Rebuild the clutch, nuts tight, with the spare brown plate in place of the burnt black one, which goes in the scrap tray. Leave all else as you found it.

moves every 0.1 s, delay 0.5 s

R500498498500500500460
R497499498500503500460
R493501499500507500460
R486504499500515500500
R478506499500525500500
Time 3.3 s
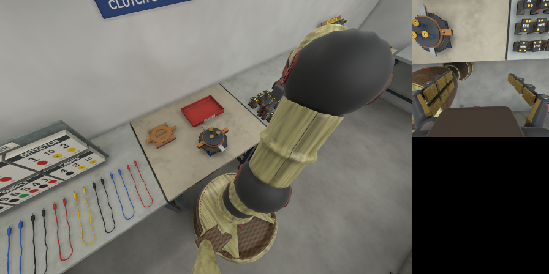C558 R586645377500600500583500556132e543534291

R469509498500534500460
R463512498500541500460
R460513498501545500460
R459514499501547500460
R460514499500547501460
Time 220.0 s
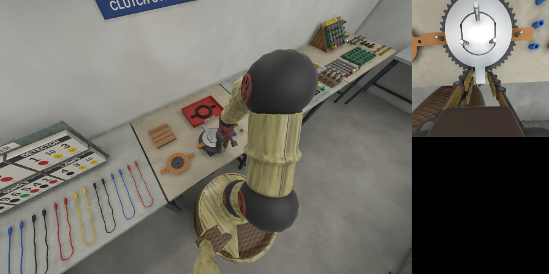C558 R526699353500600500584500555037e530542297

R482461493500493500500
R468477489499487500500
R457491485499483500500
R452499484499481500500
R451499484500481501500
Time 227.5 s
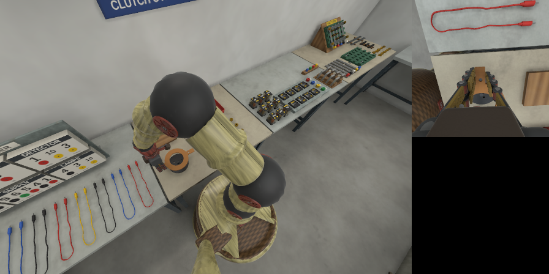C558 R436695322500600500446500584025e496546290

R545495528
R545498528
R545499527
R545499528
R546499528
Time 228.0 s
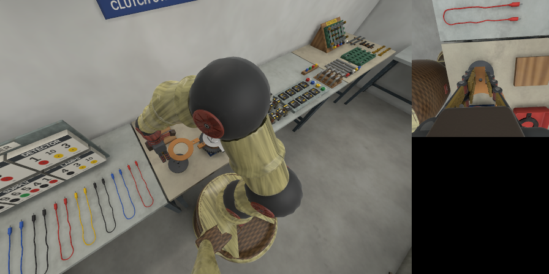C558 R449678331498600499445500584025e512538285

R546499528
R546499528
R543500526
R537501522
R525504515
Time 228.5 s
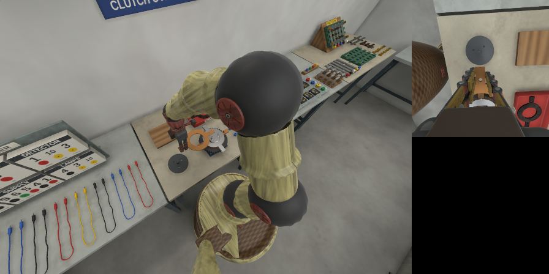C558 R472678346498600499445500584025e520537286

R514507508
hold
R502501500
hold
hold
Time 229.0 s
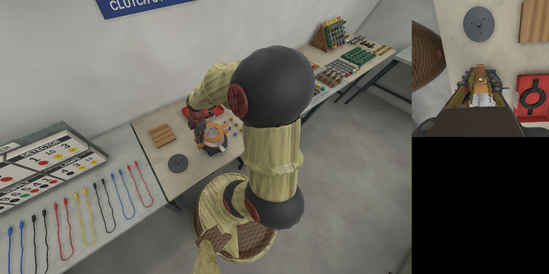C558 R491678358499600499445500584025e523537289

R501504500
R501511500500499499500
R501518500
R501521500
R502519499
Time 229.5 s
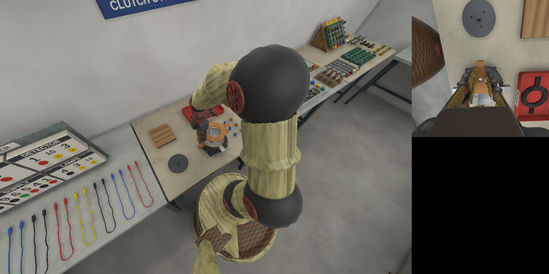C558 R493681359500600500445500584025e523538291

R502514499
R501511499
R501511499
R501510500
R501508499
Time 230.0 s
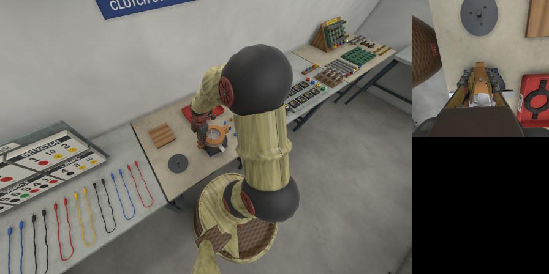C558 R493690360500600499445501583025e520541298

R501504499
hold
hold
R501499500500500501511
hold
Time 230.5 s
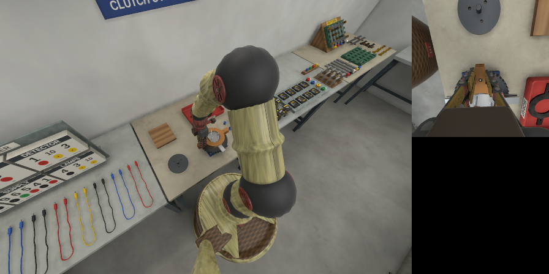C558 R493697360500600500445501583025e518544302

R501500499500500500500
hold
hold
R501498500
hold
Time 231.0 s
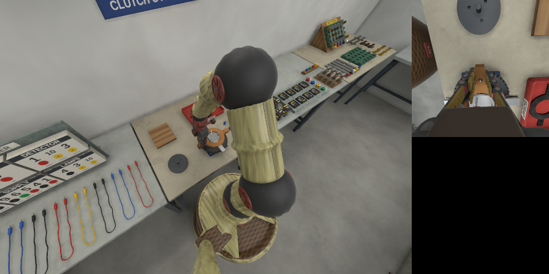C558 R493697360500600500445500583025e518544303

hold
hold
hold
hold
R501493499500500500491
R501485499
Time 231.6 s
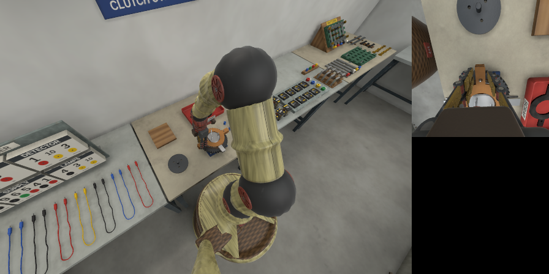C558 R493697360500600500445500583037e518544303

R501471500
R499462498
R491460493500502500500
R481467486500503500500
R468480480500504500500
R459492475499505500500
R456500472499506500500
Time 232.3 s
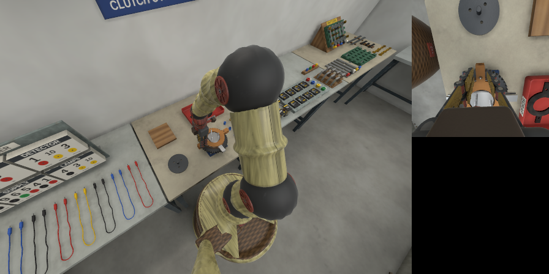C558 R493689360500600500445500583028e521540295

R456503471499506500500
R458510471499507501500
R462518473499508501500
R470530479500508501500
R477540485500508501500
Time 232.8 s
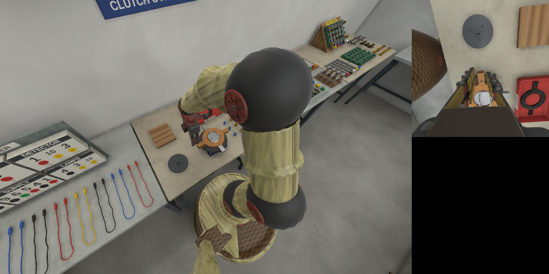C558 R478678351501600501451500587028e520537287

R487544491499507502500
R495541495499505502500
R501531498
R502519499
R502507499
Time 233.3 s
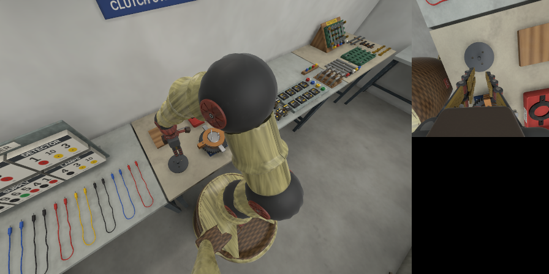C558 R458688338502600501463500593028e508542292

hold
hold
R501499500
hold
hold
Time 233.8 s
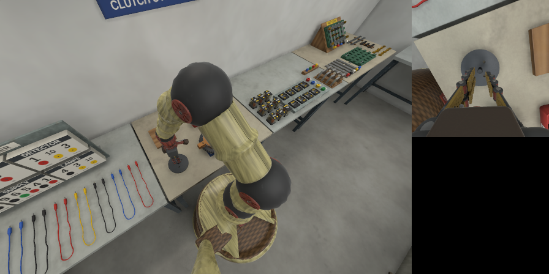C558 R456705335500600500469500595028e500548298

hold
R501503500
R501508500500501500500
R501514500
R501516500
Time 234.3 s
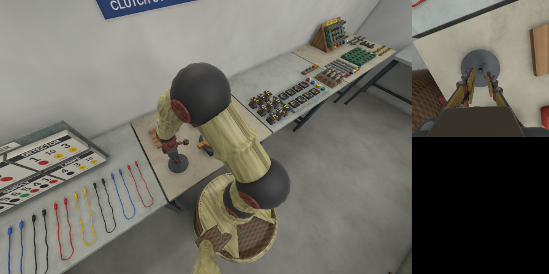C558 R456705336500600500468500595028e500548298

R501514500
R501509500
R501504500
hold
hold
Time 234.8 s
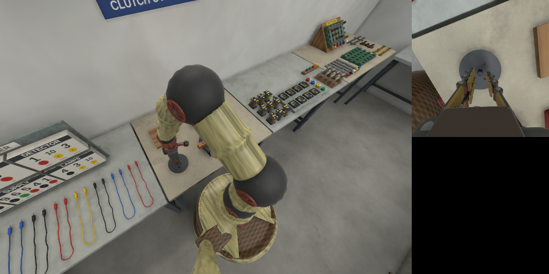C558 R455710336500600500469501595028e497550300

hold
R502498500500500500472
hold
hold
R501499499
hold
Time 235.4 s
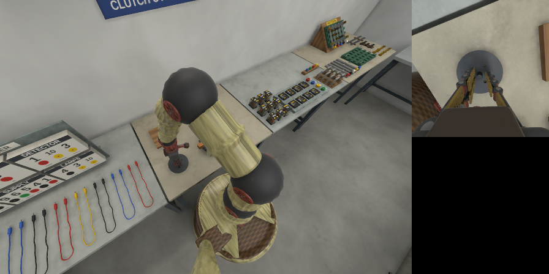C558 R455714336500600500469500595028e494553303

hold
hold
hold
hold
hold
hold
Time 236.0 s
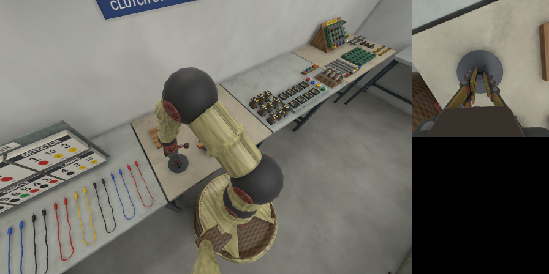C558 R456714336500600500469501595015e494553303

hold
R501492501
R501483501
R500468500500503500500
R501454499501506500500
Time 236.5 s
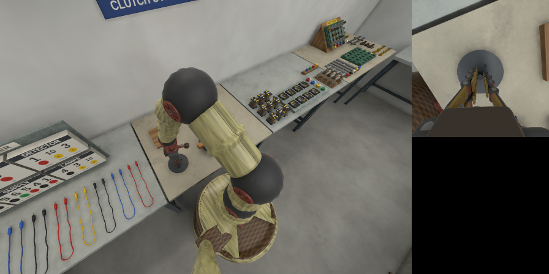C558 R455714336500600500469500595014e494553303

R501445499501509501500
R502443500500511501500
R504443503500512500500
R510446507500513500500
R522456515500514500500
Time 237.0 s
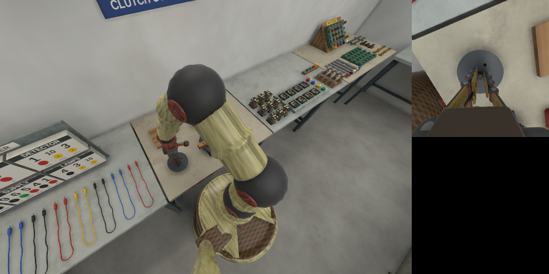C558 R456703335501600500473500596014e501547297

R534468522500515500500
R543482526500514500500
R546490528500513499500
R547496528500512499500
R546496529501512499500
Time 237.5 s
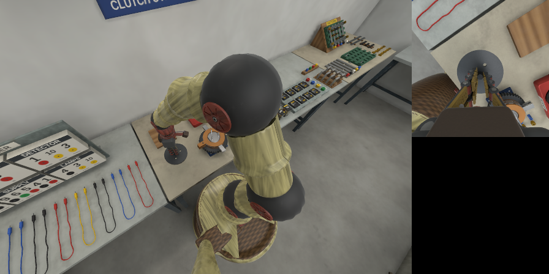C558 R460677339500600500496500600014e517537285

R547497529501512499500
R547496529501512499500
R547496529501511499500
R547496529501511499500
R544498527500511499500
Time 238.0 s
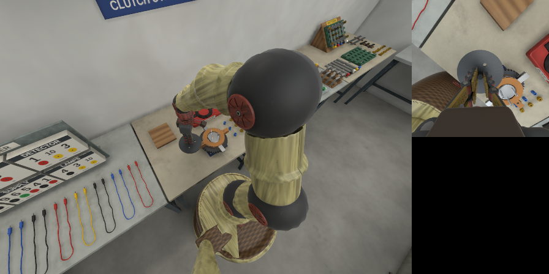C558 R483673353499600499519501598014e524536285

R538500523500510499500
R525504515501506499500
R512506507501503500500
R504503501
hold
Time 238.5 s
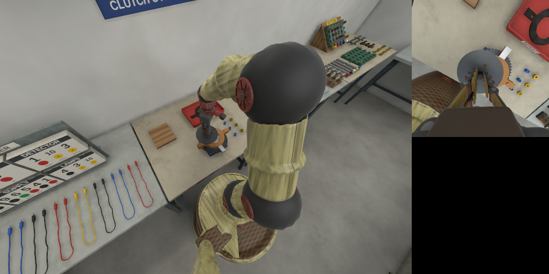C558 R506673369500600499539501592014e527537291

R500496498
hold
hold
hold
R499496499
